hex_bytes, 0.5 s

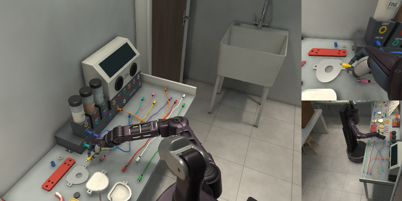R -279 945 767, -40 82 -41, -70 2 72, 2, tips 13 29 104, 14 49 105, 6 38 52, -9 36 47, -18 35 43. Base. Camera 1012, 0 62 79, 100 0 0

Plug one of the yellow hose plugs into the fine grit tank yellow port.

92C7C15EE78783DAC6FE37FA7CC81E7F583F819800800800800800800800800800800800800
